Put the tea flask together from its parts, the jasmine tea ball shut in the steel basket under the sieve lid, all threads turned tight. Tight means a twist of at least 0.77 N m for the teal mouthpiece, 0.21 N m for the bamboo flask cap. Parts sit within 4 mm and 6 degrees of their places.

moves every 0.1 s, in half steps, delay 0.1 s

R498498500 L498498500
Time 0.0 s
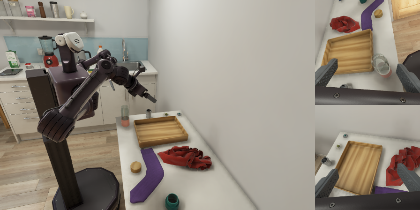C528 R492598458557567548559509419110e417587369 L439621541542564436410540481110e344605609

B500500496
B500500486
L498500498 B500500473
B500500460
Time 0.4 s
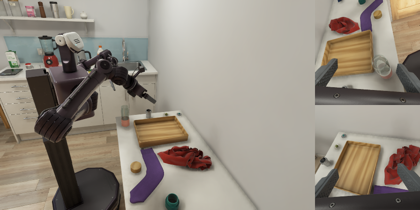C528 R492598455558567547556509418110e415587368 L441621539540564435410540484110e346605609

B500500449
B500500440
B500500433
B500500428
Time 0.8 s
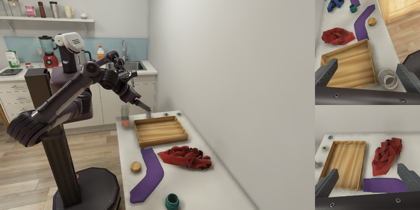C528 R486598435565567537542509410110e398587362 L450621526529564429408540499110e366605611

B500500427
B500500429
B500500432
B500500438
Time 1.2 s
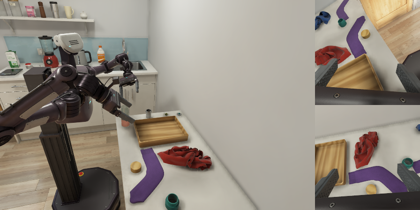C528 R473598409571567521521509403110e371587358 L458621507512564424410540519110e396605608

B500500446
B500500457
B500500469
B500500482
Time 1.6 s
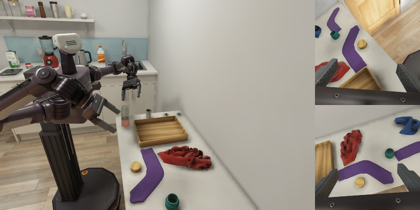C528 R462598394574567510505509401110e351587359 L461621492500564423415540533110e417605602

R497500502
hold
hold
hold
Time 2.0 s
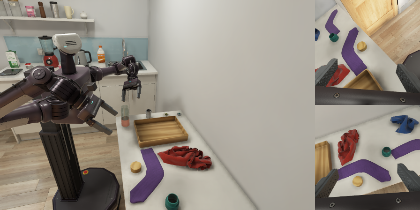C528 R460599392574567509504509400110e347587360 L462621491499564423415540535110e421605600

hold
E505500
E526499
E558498
E588497
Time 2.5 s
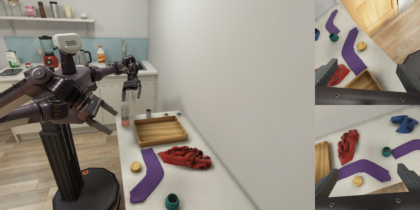C528 R460599392574567509504509400110e347587360 L462621491499564423415540535110e421605600

E605497
E601497
E578497
hold
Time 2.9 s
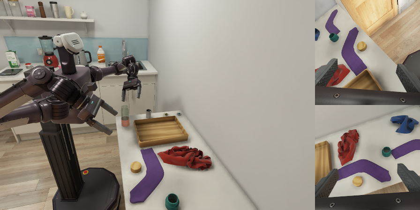C528 R460599392574567509503509400110e347587360 L462621491499564423415540535110e421605600

hold
hold
hold
hold
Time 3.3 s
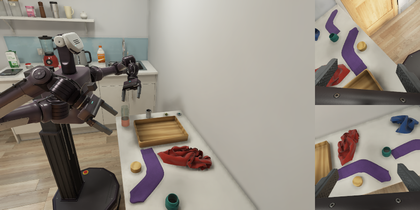C528 R460599392574567509503509400110e347587360 L462621491499564423415540535110e421605600

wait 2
L502502506500496500460
L510508514498490502460
L519516524498484504460
L527522531498476504500
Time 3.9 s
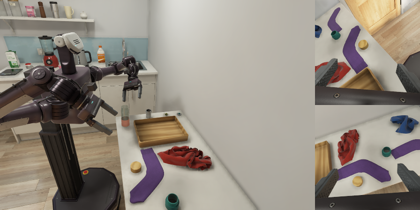C528 R460599392574567509504509400110e347587360 L464623493502564423413539530110e419606601

L535528539496470506500
L539532545496466508500
L539534547496464508500
L539534547496464506500
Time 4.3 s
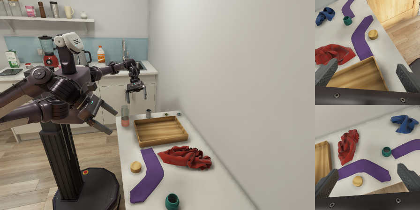C528 R460598392574567509504509400110e347587360 L472629501517562424407535507109e410607605

L541532547496464506460
L541532547496464508462
L541534547496464508500
L541534547496464506500
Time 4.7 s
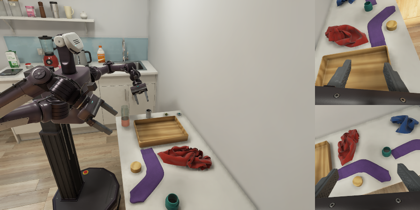C528 R460598392574567509504509400110e347587360 L481637512534561429406529480052e401606608

L541534549496464506500
L541534551496464508500
L539532549496464508500
L539532549496464506500
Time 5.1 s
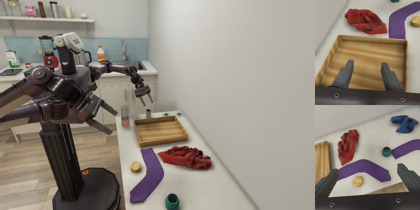C528 R460598392574567509504509400110e347587360 L491645523549562438414522454050e396605609

L539534549496464508500
L539534549496464508500
L539534549496464506500
L537534551498464506500
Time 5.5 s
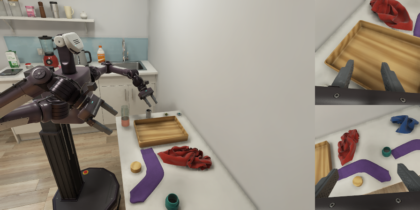C528 R460599392574567509504509400110e347587360 L500653534560563451429515432050e395606609

L537534551498464508500
L537534549496464508500
L537534549496464508500
L537534551496464508500
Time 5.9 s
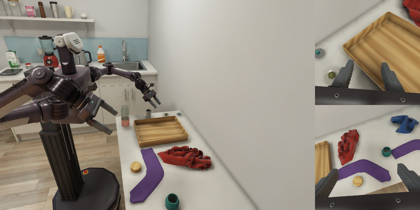C528 R460599392574567509503509400110e347587360 L509661546567566468449510414050e398609608

L535536551496464506500
L535536549496464506500
L533538547496464508500
L531540547498464508500
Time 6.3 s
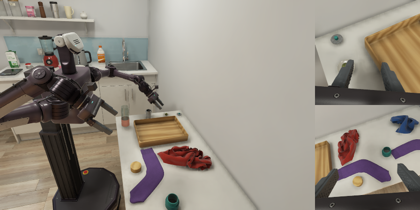C528 R460598392574567509503509400110e347587360 L517669557570570484475504403050e403613607

L529542545498464508500e534518485
L527540541496466506500
L523534536498472504500
L517528526498478504500
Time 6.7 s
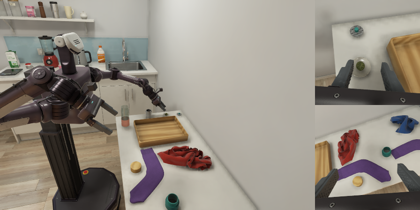C528 R460599392574567509503509400110e347587360 L524679567568573501500501400050e410618603

L508516516498486504500
L504506510500492502500
L500502504
L498500500
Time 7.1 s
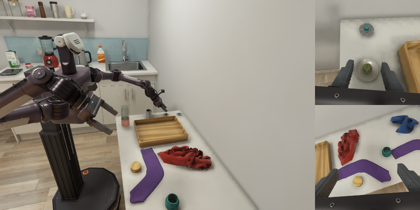C528 R460598392574567509503509400110e347587360 L526682570566575507510500401050e413620601

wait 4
L498496500
hold
hold
hold
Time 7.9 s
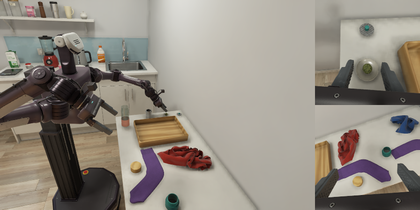C528 R460599392574567509503509400110e347587360 L526682570566575507510500401050e413620601

L500504500500500500482
L502514500
L506524498
L508530500
L508532500
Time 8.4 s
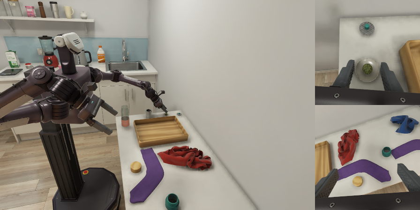C528 R460598392574567509503509400110e347587360 L527685570566575507510500400041e414622600

L506528500
L502520498
L500512500
hold
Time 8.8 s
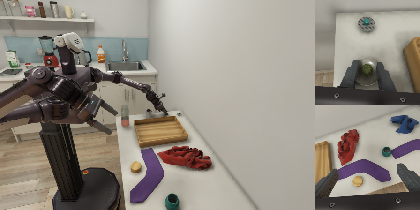C528 R460599392574567509504509400110e347587360 L529692570566575507510500401032e415624599

hold
hold
L498498500500500500497
hold
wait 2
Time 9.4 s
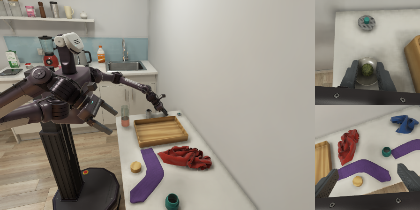C528 R460598392574567509503509400110e347587360 L529692570566575507510500400032e416625599

L498498500500500500497
hold
L498498500500500500497
hold
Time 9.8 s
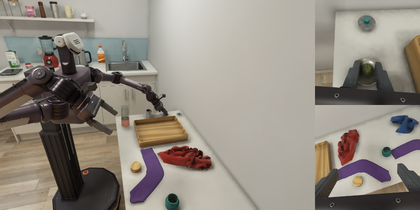C528 R460599392574567509503509400110e347587360 L529692570566575507510500400023e416625599

L498498500500500500497
hold
L498498500500500498497
hold
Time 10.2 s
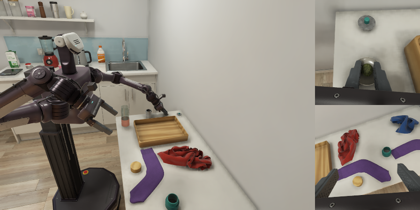C528 R460599392574567509503509400110e347587360 L529692570566575507510500400021e416624599

L498494500500500500497
L498484500
L494472500
L482460498
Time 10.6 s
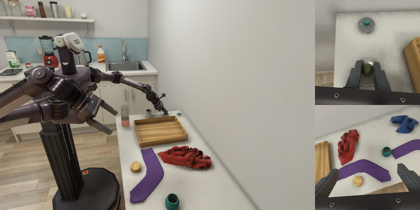C528 R460599392574567509503509400110e347587360 L529690570566575507510500400021e415624599

L466448499500500498500
L448440497500500494500
L430442496500500494500
L416444496500500494500
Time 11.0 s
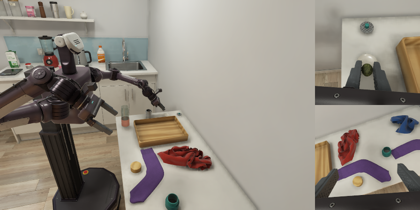C528 R460599392574567509504509400110e347587360 L520679570568573507510500400021e409619603

L410448494502500492500
L410454490502500492500
L420466482500500494500
L431488473500500494500
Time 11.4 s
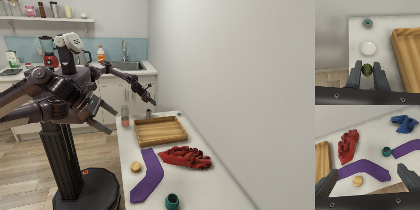C528 R460598392574567509504509400110e347587360 L500668568572569508510500401021e393607609

L447508471500500494500
L463522473500500496500
L480524478
L490516488500500498500
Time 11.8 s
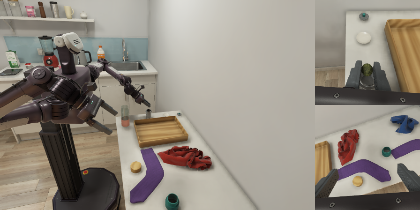C528 R460599392574567509503509400110e347587360 L490670561574566508510500401021e386601610

L496508494
L498502498
hold
hold
L498504500
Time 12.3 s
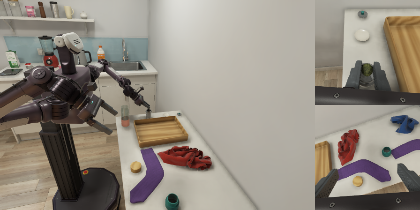C528 R460599392574567509504509400110e347587360 L490672560575566508510500401021e387602610

L498508500
L500514500
L500516502
L500516502
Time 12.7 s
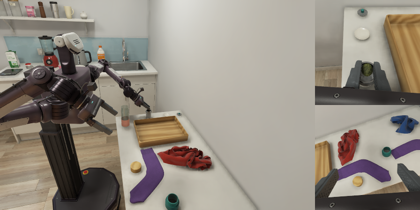C528 R460599392574567509503509400110e347587360 L490675560575566508510500401021e387603610

L500512500500502500529
L498506498
hold
L498500500
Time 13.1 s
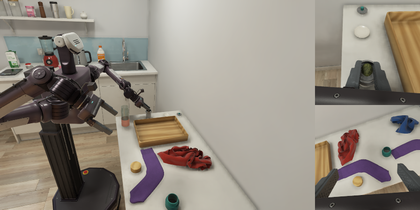C528 R460599392574567509503509400110e347587360 L490677560575566507509500400025e388603610

hold
hold
hold
hold
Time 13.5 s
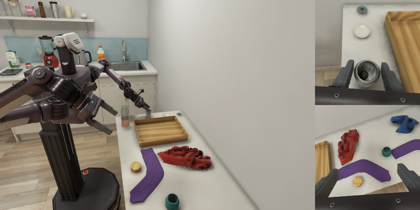C528 R460598392574567509503509400110e347587360 L490677561575566507509500400050e388604610

hold
L500492500
L504484502
L518480506500500498500
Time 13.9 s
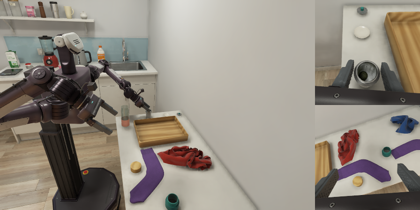C528 R460598392574567509503509400110e347587360 L491676561575566507509500400050e388603610

L538480509500502498500
L564486515500506498500
L582494518500506498500
L594504522500506496500
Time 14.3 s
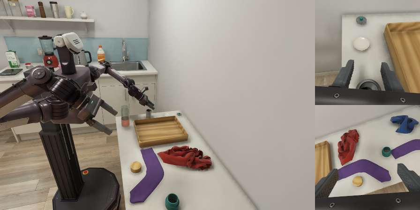C528 R460598392574567509503509400110e347587360 L502673563576565505507500400050e391606610

L599510522500506496500
L600514522500506496500e562540477
L600516522500506496500
L600516522500506496500
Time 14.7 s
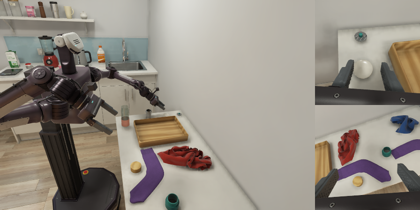C528 R460598392574567509503509400110e347587360 L524676568577563501502500400050e403616606

L598518522500508496500
L592516522502506496500
L582512520502504496500
L562508515500504496500
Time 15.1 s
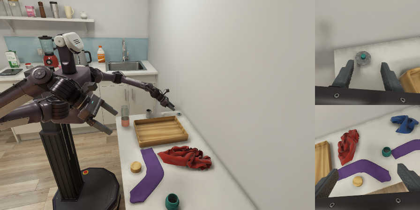C528 R460599392574567509503509400110e347587360 L546680573579562498497500400050e417624598

L542506509
L520502506
hold
hold
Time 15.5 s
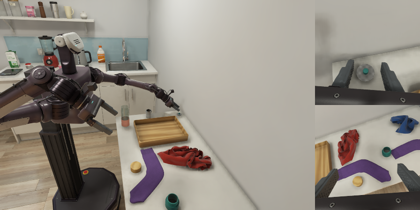C528 R460599392574567509503509400110e347587360 L555682575579561496496500400050e425626592

hold
hold
hold
L502506500500502500497
L504514500
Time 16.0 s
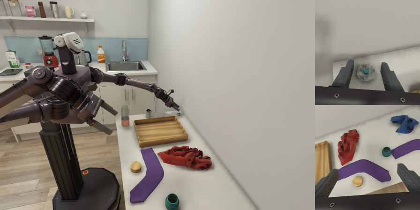C528 R460599392574567509503509400110e347587360 L554682575580561496496500400050e425626592

L508522500
L510530498
L508532498500500498497
L506530500
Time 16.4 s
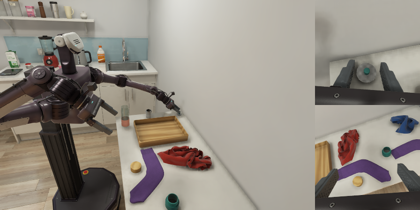C528 R460598392574567509503509400110e347587360 L557688575579561496495500400044e428628589

L502520502500498500497
L500512500
L498504500500500500497
hold
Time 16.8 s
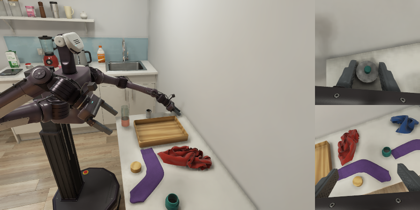C528 R460599392574567509504509400110e347587360 L558692575580560496495500400038e429630587

L498498500500500500497
L498498500
L498498500500500500465
hold
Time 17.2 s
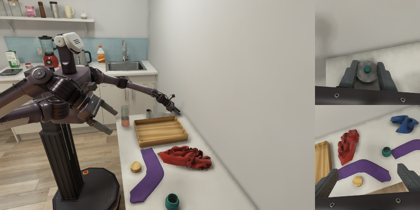C528 R460598392574567509503509400110e347587360 L558692575580561496495500400028e429630587

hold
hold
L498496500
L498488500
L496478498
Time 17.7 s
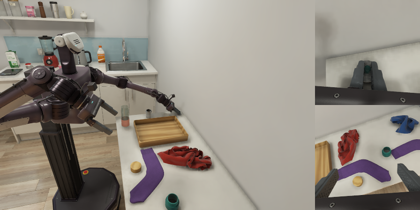C528 R460599392574567509503509400110e347587360 L558692575579561496495500400011e429630587

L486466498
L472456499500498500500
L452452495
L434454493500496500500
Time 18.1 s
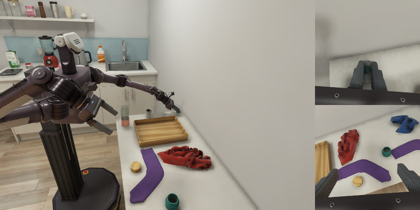C528 R460599392574567509504509400110e347587360 L555686575580561497496500400012e426627591

L416460492500494500500
L404460490
L398464490500496500500
L398466490500494500500
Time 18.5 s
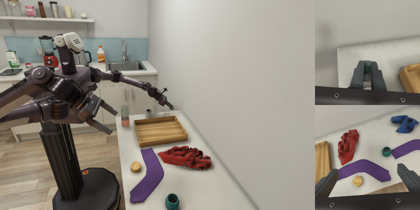C528 R460598392574567509504509400110e347587360 L537676573580560499499500400011e411621602

L398464488500494500500
L398464488500494500500
L400472486500494500500
L404480480500494500500
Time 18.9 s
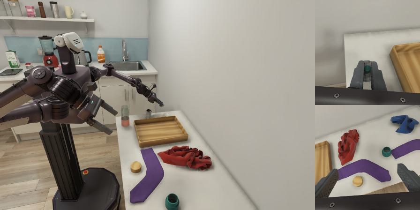C528 R460598392574567509504509400110e347587360 L514668570580560503504500400011e395609609

L413496474498494502500
L425512468498496502500
L445522467500496500500
L461526473
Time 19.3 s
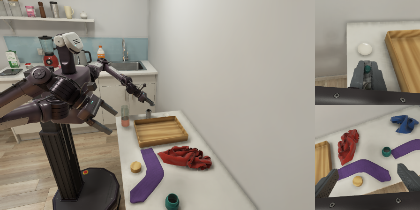C528 R460598392574567509503509400110e347587360 L495667565579561506508500400011e385599610

L478522482500498500500
L490516492
hold
hold
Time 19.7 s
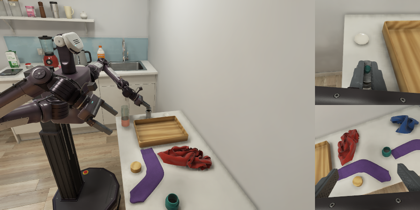C528 R460599392574567509503509400110e347587360 L490672560579561508510500400011e385600610

hold
L498500500
L498504500
L498508500
L498508500
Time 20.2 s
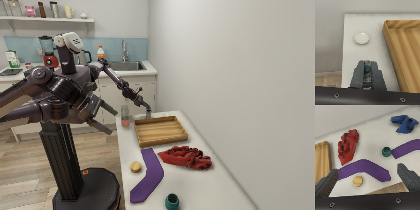C528 R460599392574567509504509400110e347587360 L490673560579561508510500400011e385601610

L498510500
L498510500
L498510500
L498508498
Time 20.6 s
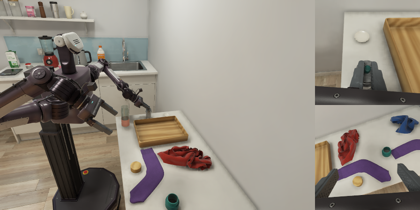C528 R460599392574567509503509400110e347587360 L490675561579561508510500400011e386602610

L500504498
L498502500
hold
hold
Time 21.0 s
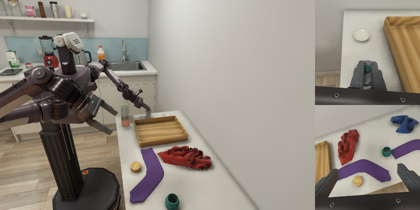C528 R460599392574567509503509400110e347587360 L490677560579561508510500400011e386603610

hold
L498498500500500500540
L500498500500500500540
L500498500500500500540
L498500500500500500540
L498500500500500498540
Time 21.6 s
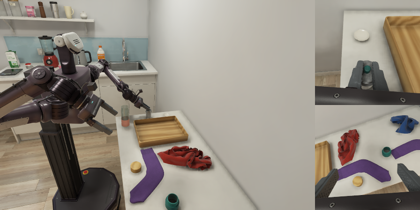C528 R460599392574567509503509400110e347587360 L490677560579561508510500400022e387603610

L498498500500500498529
L498498500500500500500
hold
hold
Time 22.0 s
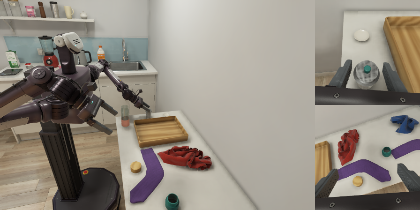C528 R460598392574567509503509400110e347587360 L490677560579560508510500400064e386603610

hold
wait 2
L498502500
L498504500
L498508500
